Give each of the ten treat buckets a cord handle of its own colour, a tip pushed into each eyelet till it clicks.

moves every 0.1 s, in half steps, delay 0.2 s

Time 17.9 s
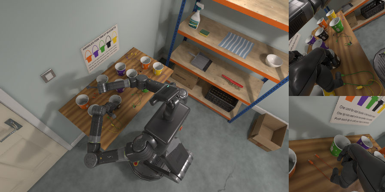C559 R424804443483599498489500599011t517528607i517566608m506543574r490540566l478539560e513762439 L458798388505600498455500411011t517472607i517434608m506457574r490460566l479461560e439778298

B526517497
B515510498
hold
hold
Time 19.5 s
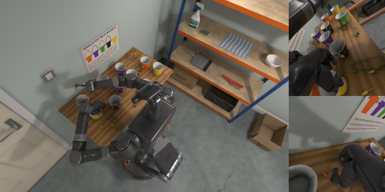C559 R406804446483599498491500600011t517528607i517566608m506543574r490540566l478539560e494762441 L439797390505600498454500411011t517472607i517434608m506457574r490460566l479461560e418778300

R506542496500530500500e481494468
R506562494500524500500e483504468
R504576498500514502500e488510474
R504586502e492524476
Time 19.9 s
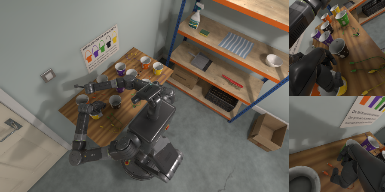C559 R406810445483599501505500600011t517528607i517566608m506543574r490540566l478539560e491762436 L439797390505600498454500411011t517472607i517434608m506457574r490460566l479461560e418778300

R502586502500502500500
R504580500
R504568498
R502548500
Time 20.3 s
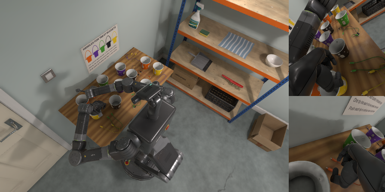C559 R406827445483599502512500599011t517528607i517566608m506543574r490540566l478539560e489766431 L439797391505600498454500411011t517472607i517434608m506457574r490460566l479461560e418778300

R502530500
R504516500
R504510500
hold
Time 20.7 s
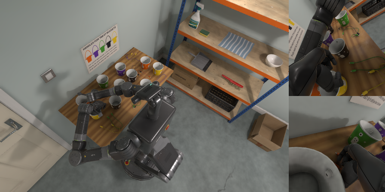C559 R406838445483599502512500599011t517528607i517566608m506543574r490540566l478539560e489771425 L439797390505600498454500411011t517472607i517434608m506457574r490460566l479461560e418778300

hold
hold
hold
hold
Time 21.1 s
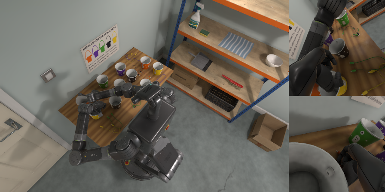C559 R406839445483599502512500599011t517528607i517565608m506543574r490540566l478539560e488772424 L439797390505600498454500411011t517472607i517434608m506457574r490460566l479461560e418778300

hold
hold
hold
Rt500502500i500498500
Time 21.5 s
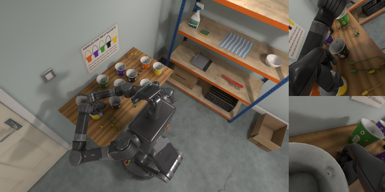C559 R406839445483599502512500599011t517528607i517566608m506543574r490540566l478539560e489772424 L439797390505600498454500411011t517472607i517434608m506457574r490460566l479461560e418778300

Rt500505500i500495500
hold
Ri501495500
Rt500502500i501495500
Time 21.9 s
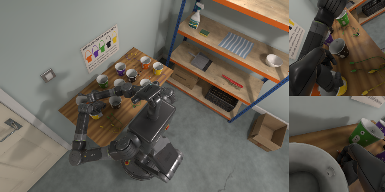C559 R406839445483599502512500599008t517530607i518564608m506543574r490540566l478539560e489772424 L439797390505600498454500411011t517472607i517434608m506457574r490460566l479461560e418778300

Ri501495500
Rt500502500i500495500
Rt500503500i500495500
Rt500501500i500497500
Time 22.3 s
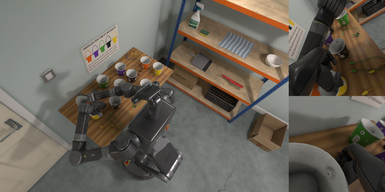C559 R406839445483599502512500599001t517534607i519558608m506543574r490540566l478539560e489772424 L439797390505600498454500411011t517472607i517434608m506457574r490460566l479461560e418778300

Rt501500498i501498498l501500499
Rt501502497i501496497m500500497r500500497l501500497
Ri501497497
Rt500504499i500496499m500500497r500500497
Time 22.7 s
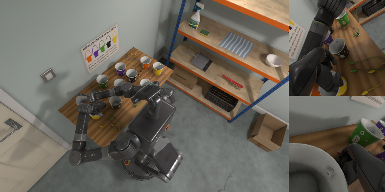C559 R406839445483599502512500599000t517534607i519555609m506543574r490540566l478539559e489772425 L439797390505600498454500411011t517472607i517434608m506457574r490460566l479461560e418778300

Rm500500497r500500497l501500498
Rt500506498i501494497m500500497l500500498
R502496500t501511495i502490494m500500497r500500497l500500498
R502494500t502514492i503487491m500500497r500501497l500501498
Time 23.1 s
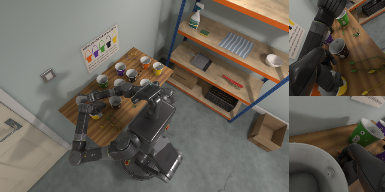C559 R406839445483599502512500599000t518535606i519554608m506543570r490540562l479539556e489772424 L439797390505600498454500411011t517472607i517434608m506457574r490460566l479461560e418778300

R502488500m500500497l501501498
R504482502i503486491m500500497r500501498l501501498
R504472502t501514493r500501498l500501498
R504462500m500501498
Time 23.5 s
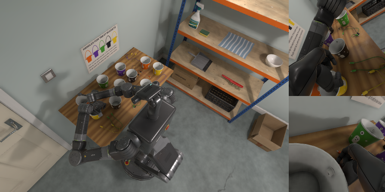C559 R406839445483599502512500599000t518536606i519554608m506543566r490541559l479540554e488772425 L439797390505600498454500411011t517472607i517434608m506457574r490460566l479461560e418778300

R502450500
R502442500m500501499r499501499l500501499
R502430500e500466524
R504422502e500460526
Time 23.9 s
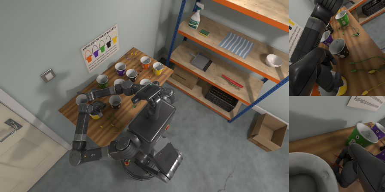C559 R406831445483599502512500599000t518536606i519554608m506544563r490541557l479541552e489768430 L439797391505600498454500411011t517472607i517434608m506457574r490460566l479461560e418778300

R504414502500498500500e500458526
R504412502500496500500e502458524
R504408502502494500500e502456522
R504412504502490500500e504452524
